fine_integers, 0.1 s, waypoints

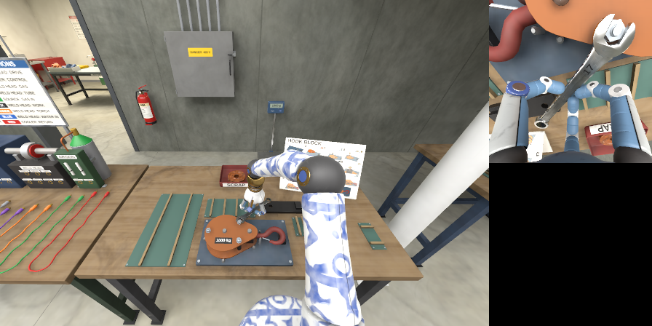R 563 107 66, 0 2 -100, 71 70 1, 14, tips 0 -18 134, 9 11 132, -8 10 131. Base. Camera 28 152 745, 80 0 -60, -1 -100 0
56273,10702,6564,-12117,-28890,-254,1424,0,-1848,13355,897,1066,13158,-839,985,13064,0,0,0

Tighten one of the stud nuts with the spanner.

54944,9438,6544,-14422,-27783,-261,37,0,-1237,13034,585,-169,12629,-725,611,12836,-23,-6,3
